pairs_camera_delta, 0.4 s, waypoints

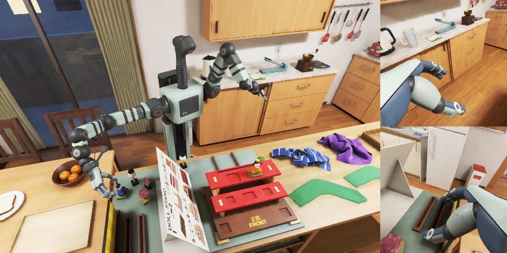R -330 262 835, 63 57 54, 12 61 -79, 64, tips 12 1 104, 20 77 105, 6 78 106, -9 34 55. L 513 -205 1333, 66 60 44, -4 62 -78, 66, tips 13 0 105, 20 -78 105, 5 -79 105, -9 -34 55. Base. Camera 942, -3 -79 -62

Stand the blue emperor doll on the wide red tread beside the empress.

R: position x=-90 y=+22 z=+113 rotation rx=-1.6 ry=-23.7 rz=-15.8 thumb thumb_x=+0 thumb_y=+0 thumb_z=+0 index index_x=+0 index_y=+0 index_z=+0 middle middle_x=+0 middle_y=+0 middle_z=+0 ring ring_x=+0 ring_y=+0 ring_z=+0 | L: position x=+1 y=+1 z=+0 rotation rx=+0.0 ry=+0.0 rz=+0.0 grip=+1 thumb thumb_x=+0 thumb_y=+0 thumb_z=+0 index index_x=+0 index_y=+0 index_z=+0 middle middle_x=+0 middle_y=+0 middle_z=+0 ring ring_x=+0 ring_y=+0 ring_z=+0 | base forward=+0 left=+0 turn_left=+0.0
